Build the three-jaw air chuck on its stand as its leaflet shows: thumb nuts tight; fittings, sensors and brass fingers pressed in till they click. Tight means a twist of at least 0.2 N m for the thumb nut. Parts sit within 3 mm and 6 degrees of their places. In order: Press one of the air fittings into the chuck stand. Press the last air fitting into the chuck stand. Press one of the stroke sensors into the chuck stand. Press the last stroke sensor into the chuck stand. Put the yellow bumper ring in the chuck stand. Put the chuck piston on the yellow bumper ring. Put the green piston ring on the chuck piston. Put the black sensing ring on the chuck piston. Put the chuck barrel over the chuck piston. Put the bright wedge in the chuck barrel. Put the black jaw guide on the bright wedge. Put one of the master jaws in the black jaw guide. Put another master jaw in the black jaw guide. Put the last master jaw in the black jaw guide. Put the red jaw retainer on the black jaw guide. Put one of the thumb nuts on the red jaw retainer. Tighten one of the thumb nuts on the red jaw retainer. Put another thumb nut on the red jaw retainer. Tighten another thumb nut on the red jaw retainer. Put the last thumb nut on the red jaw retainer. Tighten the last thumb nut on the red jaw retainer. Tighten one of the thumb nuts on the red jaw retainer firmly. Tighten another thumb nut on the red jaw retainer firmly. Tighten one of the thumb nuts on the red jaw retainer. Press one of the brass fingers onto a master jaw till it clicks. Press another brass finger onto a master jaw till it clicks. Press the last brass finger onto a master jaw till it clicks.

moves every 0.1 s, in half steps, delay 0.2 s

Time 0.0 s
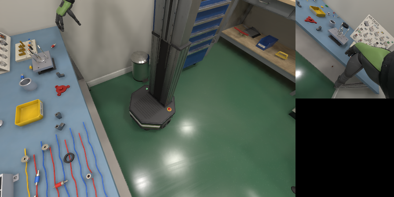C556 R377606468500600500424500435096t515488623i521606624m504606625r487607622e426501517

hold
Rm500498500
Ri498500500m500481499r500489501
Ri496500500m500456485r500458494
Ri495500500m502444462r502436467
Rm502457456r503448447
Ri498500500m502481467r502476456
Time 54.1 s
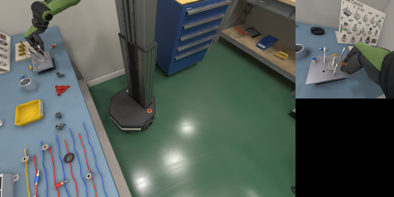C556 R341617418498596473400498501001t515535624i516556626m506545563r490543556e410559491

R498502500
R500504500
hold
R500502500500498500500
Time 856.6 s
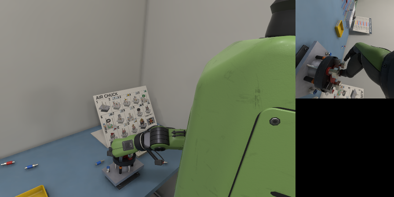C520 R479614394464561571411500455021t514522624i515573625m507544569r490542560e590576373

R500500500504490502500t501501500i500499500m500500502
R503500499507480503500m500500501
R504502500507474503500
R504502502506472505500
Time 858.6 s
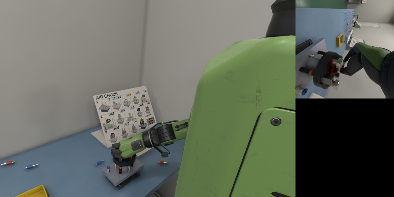C520 R479614394435552556434500425010t515529625i515564626m506543574r490541566e592557389

Rt505542478i509457475m500500497
Rt505542478m500500497r500500497
Rm500500497r500500497
Ri509456474m500500497
Rm500500497r500501497
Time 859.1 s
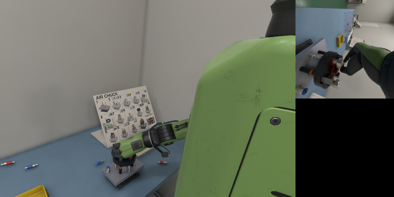C520 R479614394436552556434500425007t515532624i515564625m506544571r490541563e592557389

hold
Rm500500497r500501497
hold
Rm500500497r500501498
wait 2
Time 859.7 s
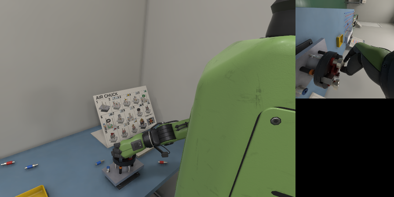C520 R479614394436552556434500425007t515532624i515564626m506544565r490542557e592558389

R499500497499508497500m500501499r500501499
R497500496497518496500
R495498496495524496500
R497498496495524496500
R496498498495524496500
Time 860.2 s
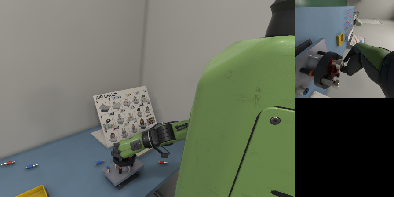C520 R479614394440553560430500429008t515531624i515563625m506544563r490543556e592560387

R496498498495524496500t504532486i506466484
R496498498495522496500t502512497i502488497
R496498498495520496500t501500500i500501500
R498500499495518496500t500499499i499503500
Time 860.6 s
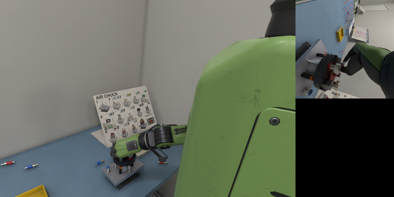C520 R479614394454557568417500444008t514530624i516563625m506545563r490543556e592570379

R497500501496514498500t500498499i499504500
R497500501496510498500t501497500i500504500
R497500501498506499500t501492500i500507500m500499505r500498504
Rt501494500i500505500m500498507r500497506
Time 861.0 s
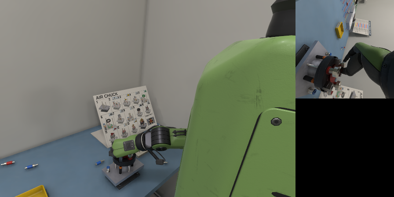C520 R479614394463560571412500453013t514528624i515567626m506545563r490543556e590575374

Rt500497500i499501500m500499509r500498507
Rm500500506r500499506
Rm500501504r500500504
Rr500500503
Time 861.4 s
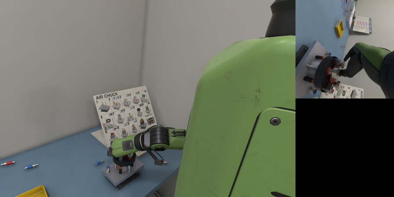C520 R479614394464561571411500455021t515522624i515572626m506543570r490541561e590576373

R503500499504492502500m500500502
R503500499505482503500
R504500500507476503500
R504502502507476503500
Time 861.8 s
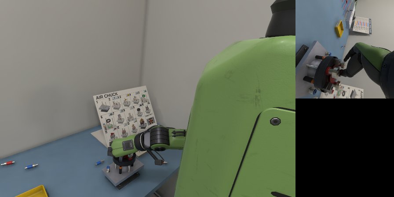C520 R479614393461560570413500451020t515522624i515571626m506543574r490541566e591573376

R504502502505476504500
R502500501503478504500
R500500500504486502500
R500500500
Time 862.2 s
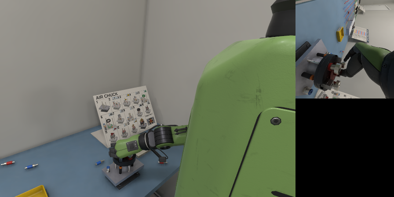C520 R479614394449556566421500439020t515522624i515571626m506543574r490541566e592566382

hold
Rt500504500i500495500
Rt500505500i500494500
Ri500494500
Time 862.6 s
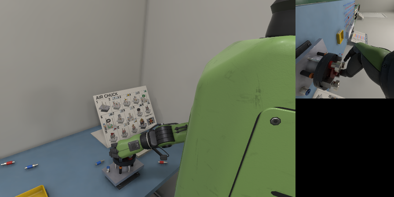C520 R479614394445554563425500434020t515522624i515571626m506543574r490541566e592563384

Rt500504500i501493500
Rt500504500i501493500
Rt500504500i500498499
Rt500507498i501489497
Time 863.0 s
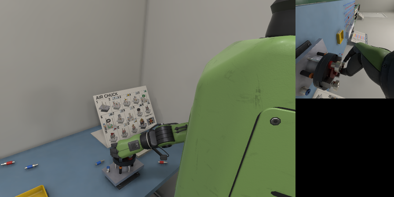C520 R479614394445554563425500434011t515528624i515565626m507543574r490541566e592563384

Rt502524491i504473489m500500497r500500498
Rt505538482i509460479r500500497
Rt506542478i506456473m500500497
Ri497463476m500500497r500500497
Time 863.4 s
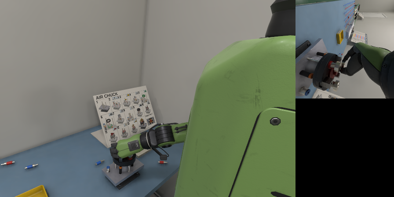C520 R479614394445555563425501434004t514532623i526558625m506543572r490541564e592563384

Rt508538479i503460474m500500497r500500497
Ri505459474m500500497
Rm500500497r500501497
hold
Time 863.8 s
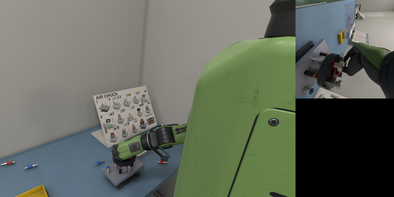C520 R480615394446555563425501434002t510534622i519560625m507543569r490541561e593563384

Rm500500497r500501497
hold
Rm500500497r500501498
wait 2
R489488499498506504500m500501499r500501499
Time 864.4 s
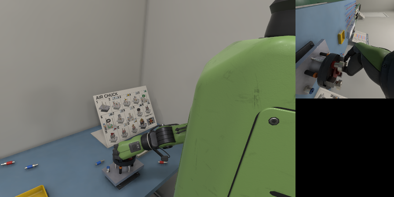C520 R480615394446555563425501434002t511535622i519560625m507543564r490543557e593563384

R487488498497514501500
R487486498497518501500
R487486500497516501500t506528488i502465481
R484486501496516500500t498508498i500488496
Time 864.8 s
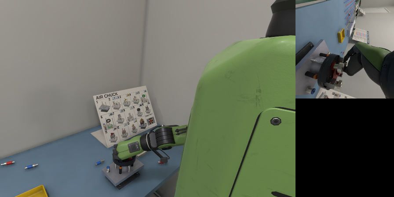C520 R481615393452557567419501441000t514538621i519560625m507544563r490543556e593567380

R484486501496518500500t496497501i500501500
R486488502496516500500t496496500i499503500
R488488503497512501500t497496500i500504500
R490490502497508501500t497496499i499503499
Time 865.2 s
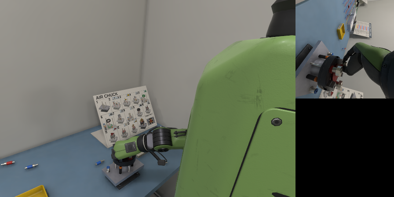C520 R480615393462560570413501451006t513533623i520563626m507544563r490543556e591574374

R493494501497506501500t501492500i498506499m500499505r500498504
Rt503492501i497507499m500498507r500499505
Rt504492502i496505500m500498508r500499505
Rt503498501i497501500m500500506r500499505
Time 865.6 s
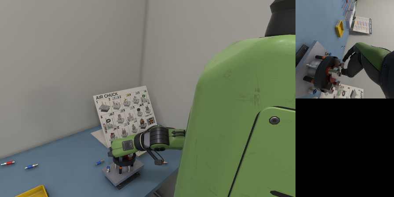C520 R479614394464561571411500455017t512524623i518570625m507543567r490542559e589576373

Rm500501504r500499505
Rm500501503r500499504
R503500499502492501500
R504498497505482503500r500499501
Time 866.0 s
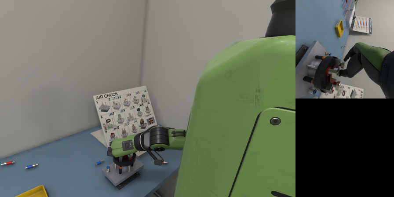C520 R479614394464561571411500455020t515522624i515571625m507543573r490541564e589576373

R504498500507476503500
R504500502507476503500
R504502502505476504500
R502500501503478504500
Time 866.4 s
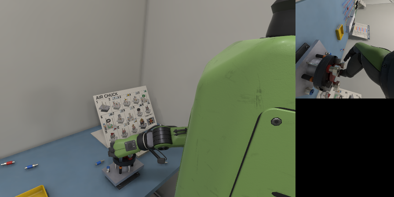C520 R479613393453557567418500442020t515522624i515571625m507543574r490540566e592568380

R500498500504486502500
R500500500502494501500
hold
Rt500503500i500497500
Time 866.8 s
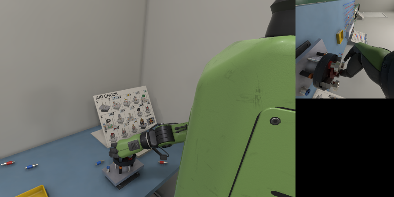C520 R479614393444554563425500434020t515522624i515571625m507543574r490540566e592563384

Rt500504500i500496500
Ri500496500
Rt500503500i500496500
Rt500503500i500496500
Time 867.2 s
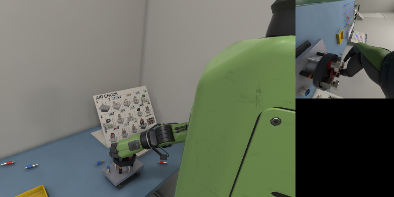C520 R479614393444554563425500434015t515526624i515568625m507543574r490540566e592563384

Ri500496500
Rt500503500i500495500
Rt500499500i500499500
Rt501515496i502484495m500500499r500500499
Rt503532488i505469486m500500497r500500497
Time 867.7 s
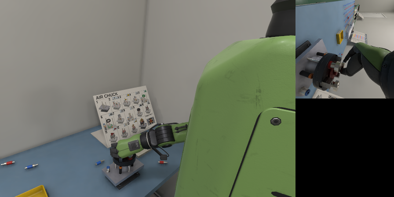C520 R479614393444554563425500434012t515527624i515564626m507543574r490540566e592563384

Rt505543478i508460476
Rt505541479i508461477m500500497r500500497
Rt505542478i507460476m500500497r500500497
Rm500500497
Rt506542478m500500497r500500497
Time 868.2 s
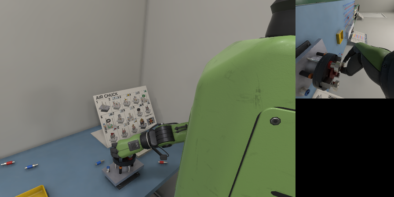C520 R479614394444554563425500434008t515530624i516562625m507543571r490540563e592563384

hold
Rm500500497r500501497
hold
Rm500500497r500501498
R500500500500502500500
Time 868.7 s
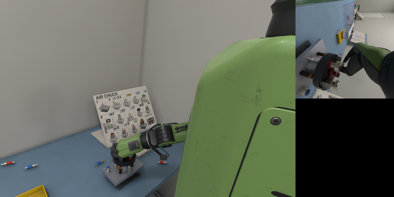C520 R479614394444554563425500434008t515530624i516562625m507543566r490541558e592563384

R498500499497512496500m500501498r500501499
R496498498495522496500
R496498498495526497500
R496498498493528497500m500501499r500501499
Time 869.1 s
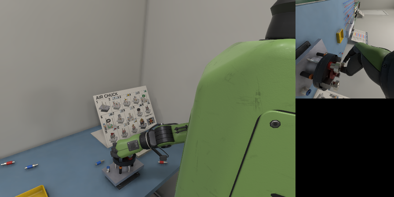C520 R479614394450557566420500440008t515530624i516563625m507544564r490542557e592567382

R496498498494528495500
R496498498492528494500
R496498500489526495500
R493500505489526495500t504532486i506468484
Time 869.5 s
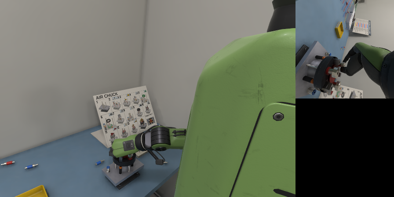C520 R479613393466562571410500457007t516532624i516562625m507545563r490543556e589577372

R493500505489524495500t501511497i501488497
R495498506490520497500t500499500i500501500
R497498507492516498500t501498500i501503500
R497500507492514498500t501498500i500503500
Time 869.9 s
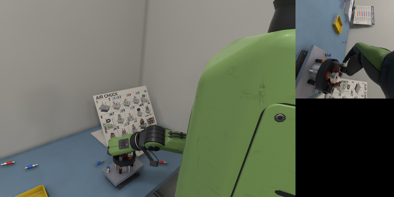C520 R479613392478568570404500471009t515530624i516562625m507545563r490543556e585583367

R497500505494510499500t500497500i500503500
R497500501496506498500t500492500i499506500m500499505r500498504
Rt500494500i499508500m500498507r500499505
R500498500500502500500t500496500i499504500m499499508r500499505
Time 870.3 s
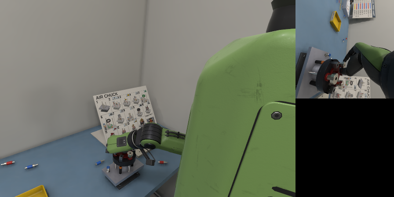C520 R479613394485571568402500479014t515527624i516567625m507545563r490543556e582586365

Ri499500500m499500506r500499506
Ri500498500m500500505r500499505
R500496500m500500502r500499504
R498478499500504500500m500500502
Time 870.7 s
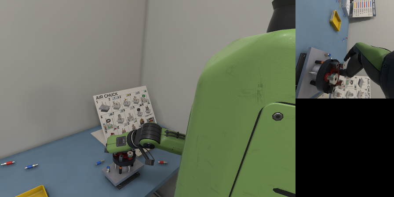C520 R479613394486572568402500480020t515523624i515572625m506543572r490541564e581586365

R495456502501508503500r500500501
R485448513499510511500
R476452526495510520500
R468470538492506527500
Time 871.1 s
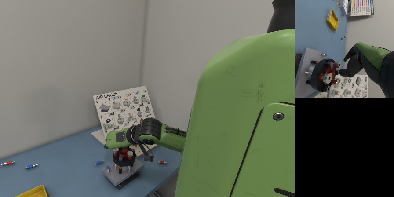C520 R477606394487572568401497484020t515522624i515571625m506543574r490540566e579585369

R464486543490498531500
R468496540487492532500t500501500
R470500534483488530500
R474500532483486527500
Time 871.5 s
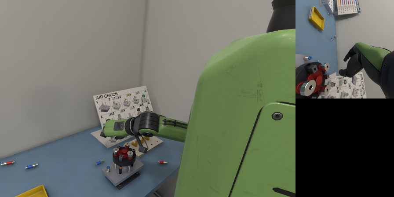C520 R470602402472573563404475486020t515522624i515571625m506543574r490540566e580576381

R478496527480484524500
R484494524479482521500
R490494522476480517500
R494492517475480515500
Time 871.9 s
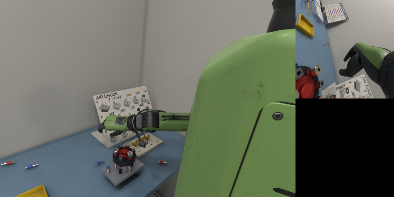C520 R465602407455574550411458481019t515523624i515571625m506543574r490540566e581567388

R500490513474480512500
R504486511474478508500
R508484511473478505500
R512484508472478502500
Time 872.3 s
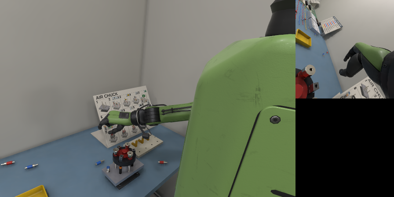C520 R464600410442576528419446477019t515523624i515571625m506543574r490540566e581556397

R516480508471478500500
R519478507473478496500
R522476506474480494500
R525474503473480492500
